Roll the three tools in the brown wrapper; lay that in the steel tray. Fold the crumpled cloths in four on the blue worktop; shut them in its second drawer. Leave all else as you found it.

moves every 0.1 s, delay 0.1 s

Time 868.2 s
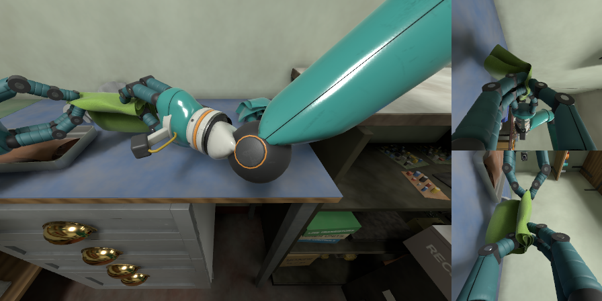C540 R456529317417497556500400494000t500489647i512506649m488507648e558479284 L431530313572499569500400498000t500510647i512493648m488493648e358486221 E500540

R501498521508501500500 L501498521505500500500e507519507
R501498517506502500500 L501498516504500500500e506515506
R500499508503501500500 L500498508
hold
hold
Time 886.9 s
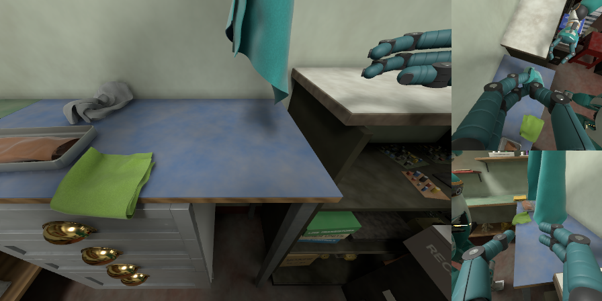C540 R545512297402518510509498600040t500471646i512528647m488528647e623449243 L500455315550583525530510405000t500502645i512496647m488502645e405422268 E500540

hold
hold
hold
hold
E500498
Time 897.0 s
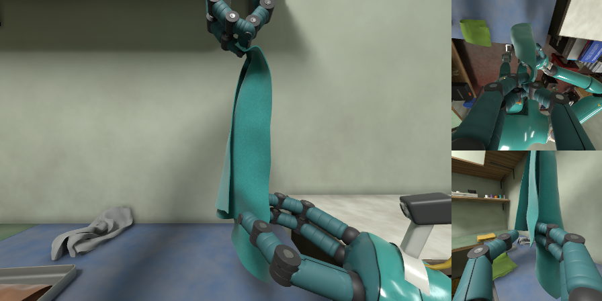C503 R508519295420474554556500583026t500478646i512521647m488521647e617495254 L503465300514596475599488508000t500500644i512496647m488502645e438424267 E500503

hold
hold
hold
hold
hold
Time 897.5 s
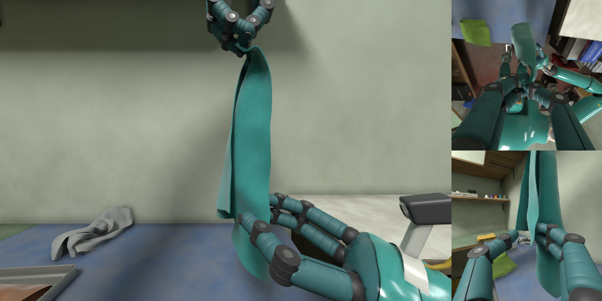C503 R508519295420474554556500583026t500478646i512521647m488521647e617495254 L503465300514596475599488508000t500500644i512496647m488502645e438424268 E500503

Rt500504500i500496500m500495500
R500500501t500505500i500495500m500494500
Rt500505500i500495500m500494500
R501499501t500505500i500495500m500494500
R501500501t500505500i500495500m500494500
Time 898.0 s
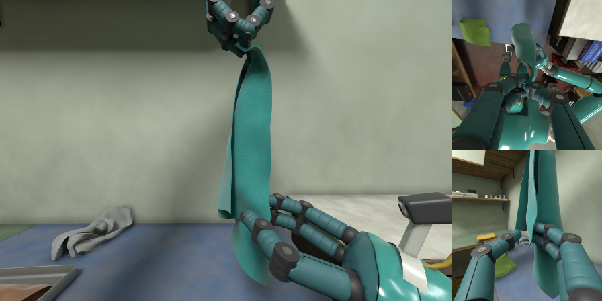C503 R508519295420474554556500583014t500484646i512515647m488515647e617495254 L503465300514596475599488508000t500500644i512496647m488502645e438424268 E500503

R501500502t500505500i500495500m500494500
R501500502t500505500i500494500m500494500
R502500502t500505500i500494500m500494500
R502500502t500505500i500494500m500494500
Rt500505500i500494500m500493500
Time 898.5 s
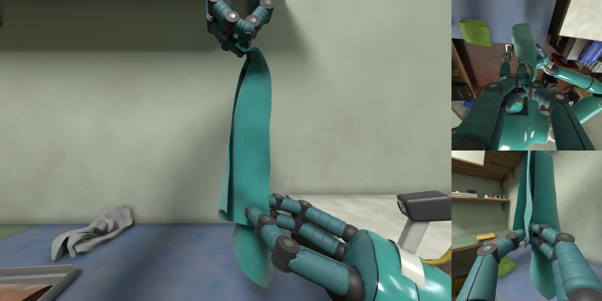C503 R508519296420474554556500583000t500491646i512508647m488507647e618494254 L503465300514596475599488508000t500500644i512496647m488502645e438424268 E500503

Rt500505500i500494500m500494499
Rt500507499i500493499
Rt500511495i500492496m500490495
Rt500519490i500485493m500483492
Rt500525485i500481489m500478488
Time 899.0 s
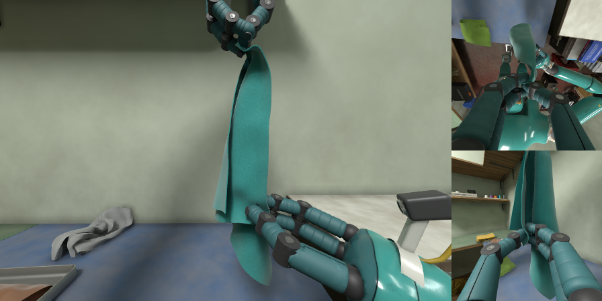C503 R509519296420474554556500583000t500492647i512504648m488506649e618494254 L503465300514596475599488508000t500500644i512496647m488502645e438424268 E500503

hold
hold
Rt500523487i500483491m500479489
hold
hold
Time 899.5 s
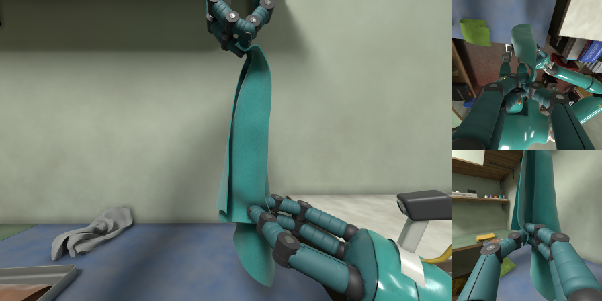C503 R509519296420474554556500583000t500493646i512503647m488505648e618494254 L503465300514596475599488508000t500500644i512496647m488502645e438424268 E500503

hold
hold
hold
hold
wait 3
R503498505503496495500 L503501498500496501500
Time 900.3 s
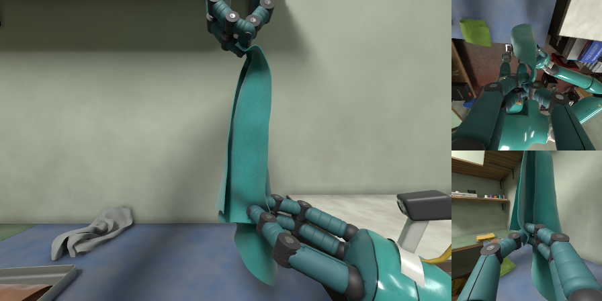C503 R509519296420474554556500583000t500493646i512503647m488505648e618494254 L503465300514596475599488508000t500500644i512496647m488502645e438424268 E500503

R506496511506492489500 L505503495500492501500
R507494513507491486500 L507503493500491501500
R507495513507491486500 L506503494500491501500
R507495513507491487500 L506503494500491501500
R507495513507491487500 L506503495500491500500
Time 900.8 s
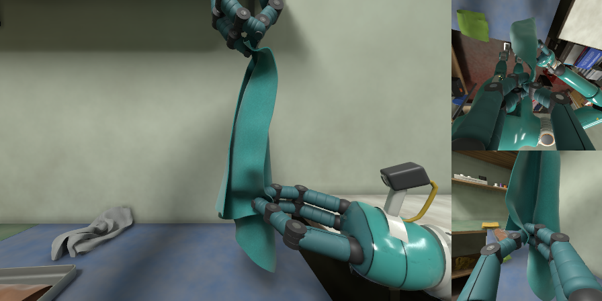C503 R511517301409486540542480589000t500494646i512503647m488504648e620480254 L506466297515596477597490522000t500500644i512496647m488502645e438422266 E500503

R507494513507491486500 L506503494500492501500
R507494513507491486500 L506502494500491501500
R507494512507492487500 L507502494500491501500
R507495512507492487500 L507503494500491500500
R507495513507491486500 L507504494500492500500
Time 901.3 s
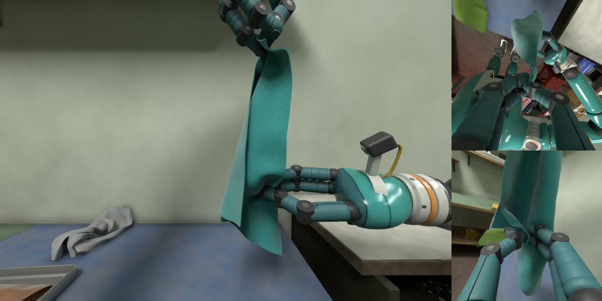C503 R515514308403505524520461590000t500494646i512502647m488504648e618466255 L509468294517596480592492538000t500500644i512496647m488502645e437420264 E500503

R506494513507491486500 L506503494500491501500
R506494512507491487500 L506502494500491501500
R506494512507491487500 L507503494500491501500
R506493512507491486500 L507505495500491501500
R506492512507491486500 L508507496500492501500e504495495
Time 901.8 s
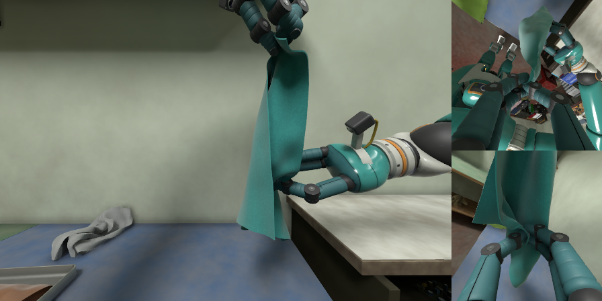C503 R518512313404525512497448585000t500494646i512502646m488504648e612455258 L513470291519597482586493551000t500500644i512496647m488502645e438418263 E500503

R506492511507491487500 L507508496500492501500
R505492511507491487500 L508508496500491500500
R505493511507492486500e484483505 L508508496500491500500
R505492511507492486500e487488504 L507508496500491501500
R506492511507491487500e487490505 L508508495500491501500
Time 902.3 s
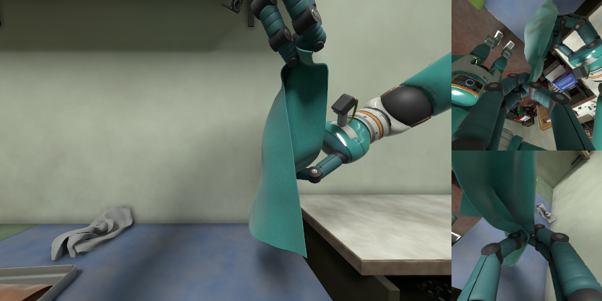C503 R521508319412548501469442575000t500494646i512502646m488504648e603443261 L517474289520597486576494564000t500500644i512496647m488502645e440416261 E500503

R506492511507491487500e484488506 L508508495500491501500
R505493511506491486500e484490506 L507509496500491501500
R504491511507491486500e485491505 L508507496501492501500
R505492511507492487500 L508507496501492500500
R505493510507492487500 L508509496500491501500
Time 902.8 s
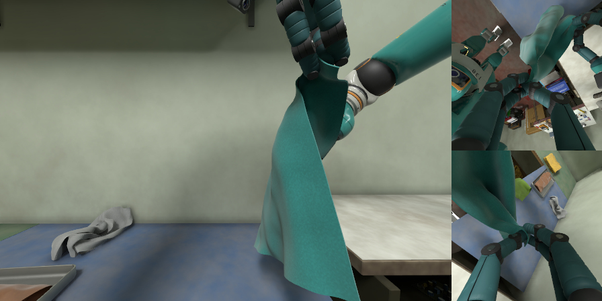C503 R525504326429570495441444559000t500495646i512502646m488504648e594437264 L521478286520597490564495577000t500500644i512496647m488502645e443414259 E500503

R505492511507491486500e482491505 L507509496500491501500
R505492511507491486500e485495505 L508508496500491501500
R504493509507491487500 L507508497500491501500
R503492506507491487500 L507508498500491500500
R504493506507491486500 L507509498500491500500
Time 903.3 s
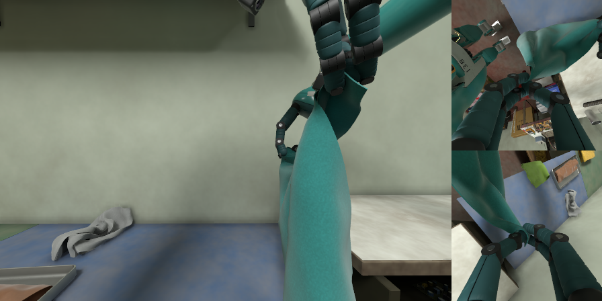C503 R528500331449586495420455541000t500495646i512502646m488504648e585433266 L525483284519598493550496586000t500500644i512497647m488502645e447413257 E500503

R503492505507491486500e486491500 L506508499500492501500
R503493505507491487500e489494500 L506508499500492501500
R504493506508491487500e488492499 L507508499500491501500
R504492506508491487500 L507508498501491501500
R504493505507492486500 L506509498500491501500
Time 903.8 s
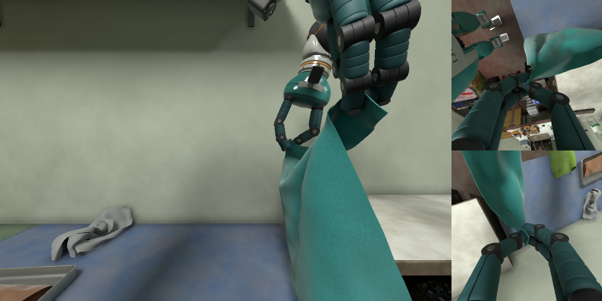C503 R531497334472596501406473521000t500495645i512502646m488504648e578428266 L529488284519598496535497593000t500500644i512497647m488502645e452412255 E500503

R503493505507492486500 L506509499500491501500
R503493505507491487500e488493499 L507508499500491500500
R504493505507491487500e492496500 L507508499500491500500
R504493505507492487500 L506508499500492501500
R502496503504495492500 L504504499
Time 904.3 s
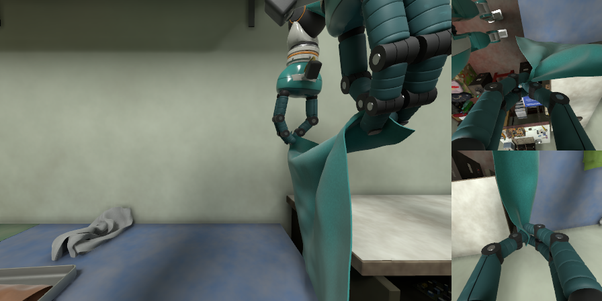C503 R533494337494599510400493505000t500496645i512502646m488504648e573425266 L532492283518598499521497598000t500500644i512497647m488502645e456412254 E500503

hold
R500500500
L500500500500499500500
L500500500
hold
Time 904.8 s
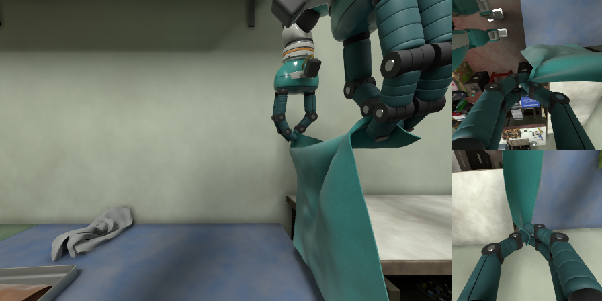C503 R534492337500599514400500500000t500496645i512502647m488504648e571424265 L533493283517599500517497599000t500500644i512497647m488502645e458412253 E500503

hold
hold
hold
hold
E497501
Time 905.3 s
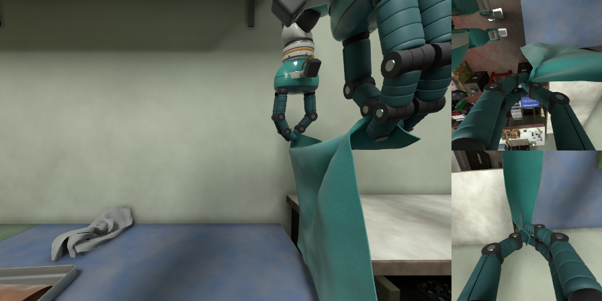C503 R534492337500599514400500500000t500496645i512502647m488504648e570424265 L533493283517599500517497599000t500500644i512497647m488502645e458412253 E500503

E479511
E452527
E429540
E425543
E445532
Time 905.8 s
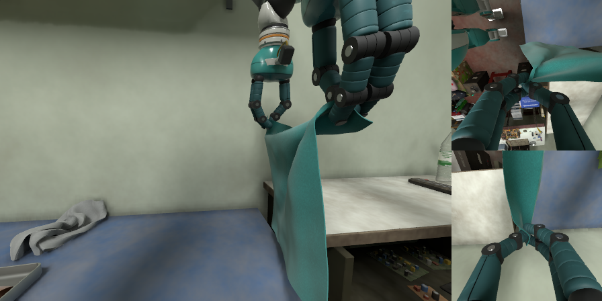C507 R524495341499599514400500491000t500496645i512502647m488504648e567426273 L528496287517599502508497600000t500500644i512497647m488502645e456414251 E491508

hold
hold
hold
hold
hold
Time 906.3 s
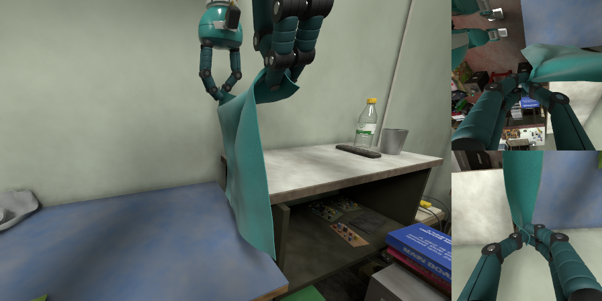C515 R496490345495599513406500467000t500496645i512502647m488504648e555421289 L514491293516599506483497598000t500500644i512497647m488502645e453410240 E480514

hold
hold
hold
hold
hold
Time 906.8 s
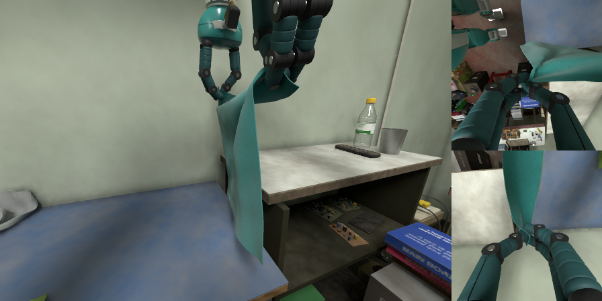C515 R496490345495599513406500467000t500496645i512502647m488504648e555421289 L514491293516599506482497598000t500500644i512497647m488502645e453410240 E480514

hold
hold
hold
R501502499501500500500 L501503499
R502505497 L502506497
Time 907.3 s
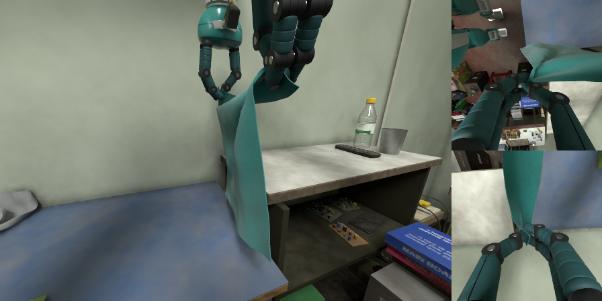C515 R496490344495599513406500467000t500496645i512502647m488504648e555421289 L514491293516598506482497598000t500500644i512497647m488502645e453410240 E480514

R504507495502500501500 L504510495
R505509494502500501500 L505513494
R506510493502500501500 L506514493
R506511493502500501500e513500501 L505514494
R505510493502500501500e513502502 L505514493
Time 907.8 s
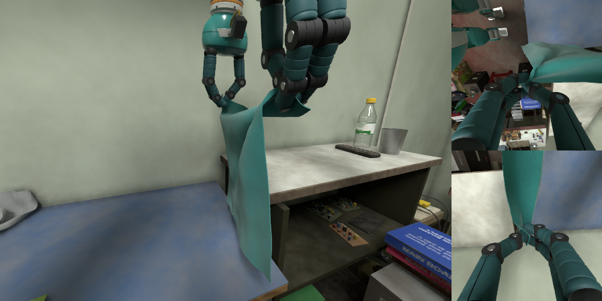C515 R499495341494598517406500467000t500496645i512502647m488504648e561419288 L516498290516599506482497598000t500500644i512497647m488502645e455410241 E480514

R505510493502500501500e511501501 L505514494
R504507494e508499499 L504510495
R503507496501500500500e504500500 L503509496
Re503500500
R497502498 L497502498
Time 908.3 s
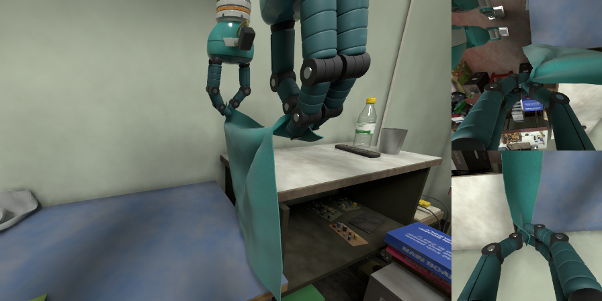C515 R500499339493598520406500467000t500496645i512502647m488504648e564420288 L518503288516599506482497598000t500500644i512497647m488502645e457411241 E480514

R480507493 L480506493e487493493
R461512486 L462512486
R452520483 L453519483
R452528483 L451526483
R456531485 L455529485
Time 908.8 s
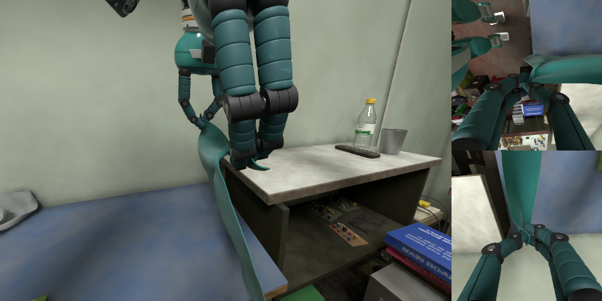C514 R481506333494598519406500467000t500496645i512502647m488504648e547422291 L499510282517598506482497598000t500500644i512497647m488502645e444407239 E480514

R459533485501499501500 L459532485
R461536485 L460535485
R461537485 L461536486
R462537487 L462535487
R464536488 L464534487
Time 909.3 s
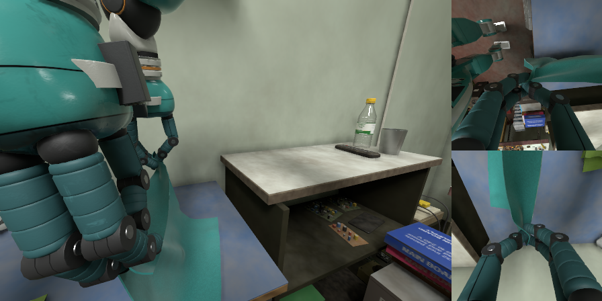C514 R459525325493598519406500466000t500496645i512502647m488504648e526435290 L477528274517598506482497598000t500500644i512497647m488502645e435410240 E480514

R466532488 L466530488
R469528488 L469526489
R475521490 L475520491
R480516493 L480515493
R486510495 L486510495
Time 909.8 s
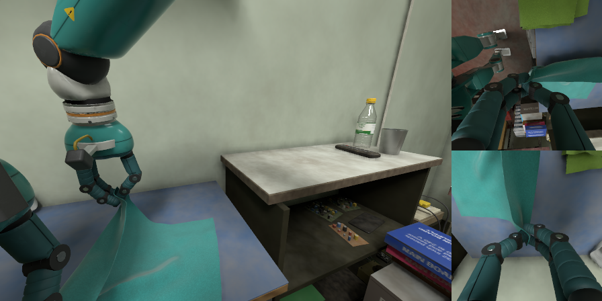C514 R444539320493598519406500466000t500496645i512502647m488504648e511448287 L462541269517598506482497598000t500500644i512497647m488502645e431415243 E480514

R491506496 L491506496
R496502498 L496503498
R499501500
hold
hold
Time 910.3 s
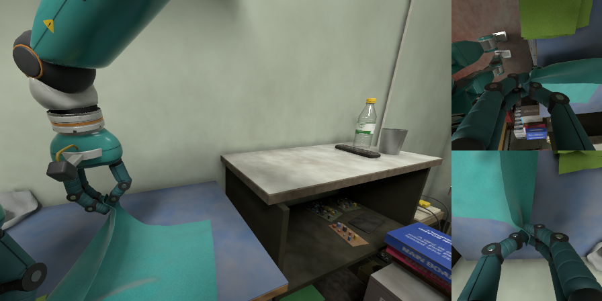C514 R442541319493598519406500466000t500496645i512502647m488504648e509451286 L460543267516598506482497598000t500500644i512497647m488502645e431415244 E480514

hold
hold
L500499500
L500499499
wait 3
E502508
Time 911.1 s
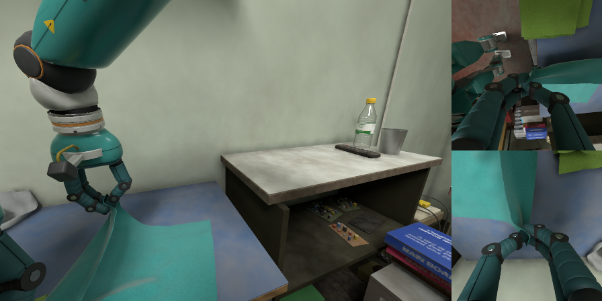C514 R442541319493598519406500466000t500496645i512502647m488504648e509451286 L460542267516598506482497598000t500500644i512497647m488502645e431415243 E480514

E510532
E521562
E529585
E530589
E523570
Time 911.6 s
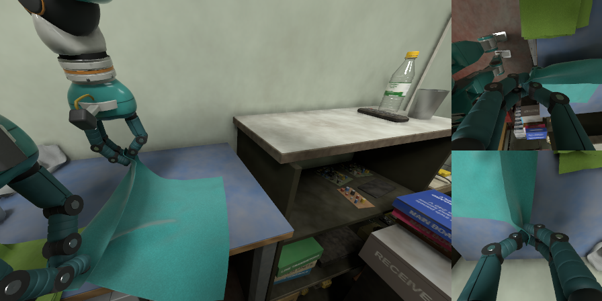C526 R452534322494598520404500472000t500496645i512502647m488504648e517444285 L466536270517598505488497599000t500500644i512497647m488502645e436408248 E485529

hold
hold
hold
hold
hold
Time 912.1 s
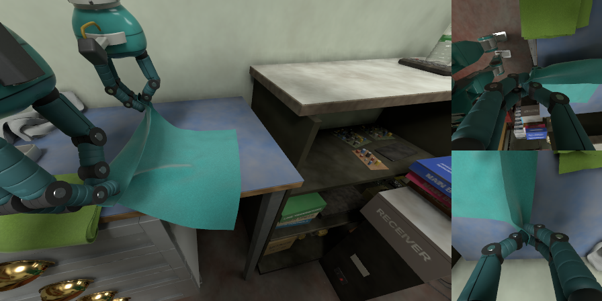C540 R458533327496598520402500479000t500496645i512502647m488504648e520443285 L468534273517598504496497600000t500500644i512497647m488502645e436407254 E489540

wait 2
R501504504500502500500 L499503502500502501500
R503508508500504501500 L499506504500503502500
R504511510500504501500 L499508505500504503500
R505508511500504501500 L500506505500504503500
R512502508499504504500 L505500505500503503500
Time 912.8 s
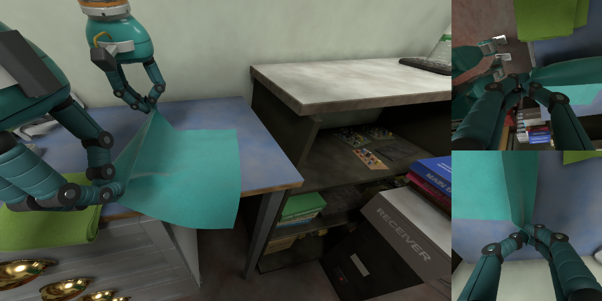C540 R459536330496598520401499485000t500496645i512502647m488504648e520446285 L468537275514599503501497600000t500500644i512497647m488502645e438409255 E489540

R521495507498504507500 L511495504500502503500
R526491506498503508500 L516493504500502503500
R527492505497503508500 L517493505500502503500e506500501
R526492506497503508500 L515493505499502503500e505500501
R524494505497503508500 L514494505499502503500e508500501
